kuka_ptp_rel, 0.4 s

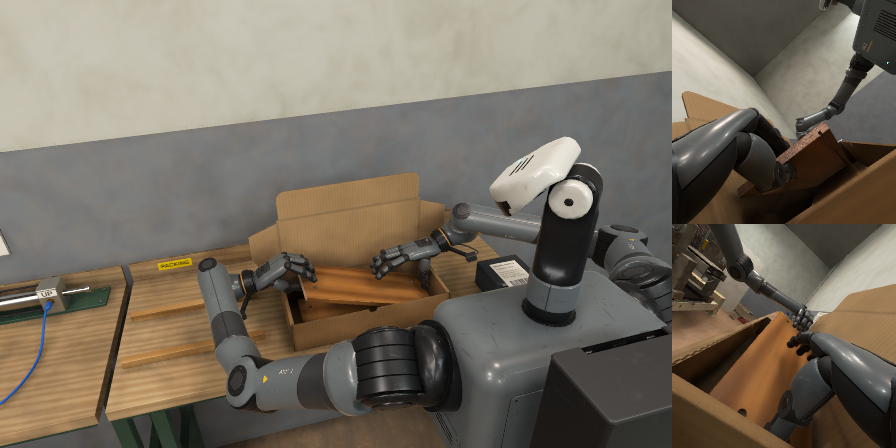R joints 59 51 -57 93 128 -47 -62, 568 13 931, 0 46 -89, 0 89 46, 96, tips 16 -29 114, 31 122 113, 6 123 115, -20 123 111. L joints 32 46 -4 61 143 -97 -83, 570 251 992, 2 -88 -47, 4 47 -88, 7, tips 17 -28 123, 24 -51 124, 6 -52 123, -13 -50 119. Torso joints 630. Base. Camera -367 383 1688, 85 -19 -50, -24 -97 -5

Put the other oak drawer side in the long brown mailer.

R: PTP_REL {A1 -0.67, A2 -0.64, A3 -0.03, A4 -0.70, A5 -0.27, A6 -0.01, A7 -0.77}
L: PTP_REL {A1 0.19, A2 -0.08, A3 -0.05, A4 -0.30, A5 -0.09, A6 -0.10, A7 -0.04}
L: GRIP(0.0)
